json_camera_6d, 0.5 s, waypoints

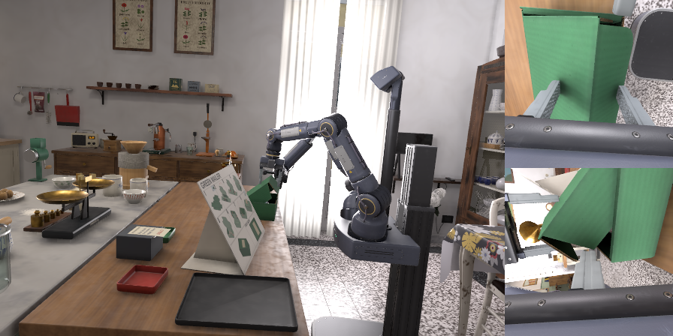R 122 91 1813, -19 41 -89, -13 89 44, 0. L 81 70 1709, -12 98 16, 98 14 -12, 76. Base. Camera 463, 6 -99 -15
{"right": {"position": [0.122, 0.091, 1.813], "rotation": [-0.974, -0.194, 0.115, -0.125, 0.890, 0.438], "gripper": 0.000}, "left": {"position": [0.081, 0.070, 1.709], "rotation": [0.135, -0.142, 0.981, 0.983, 0.140, -0.115], "gripper": 0.076}, "base": [0.000, 0.000, 0.000]}

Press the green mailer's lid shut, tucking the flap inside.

{"right": {"position": [0.120, 0.118, 1.808], "rotation": [-0.990, -0.077, 0.118, -0.012, 0.882, 0.471], "gripper": 0.000}, "left": {"position": [0.081, 0.070, 1.708], "rotation": [0.136, -0.141, 0.981, 0.983, 0.142, -0.116], "gripper": 0.076}, "base": [0.000, 0.000, 0.000]}
